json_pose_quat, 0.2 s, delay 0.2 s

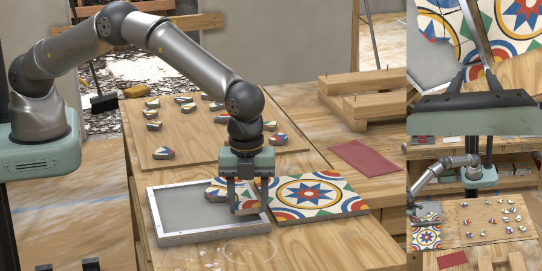R 478 -529 61, 0 0 -100, 96 -29 0, 53. Base. Camera 200 -1729 723, 15 91 -38, 98 -18 -5
{"arm": {"position": [0.478, -0.529, 0.061], "rotation": [0.002, 0.804, 0.595, 0.001], "gripper": 0.053}, "base": [0.000, 0.000, 0.000]}

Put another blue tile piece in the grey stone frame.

{"arm": {"position": [0.477, -0.527, 0.048], "gripper": 0.043}}
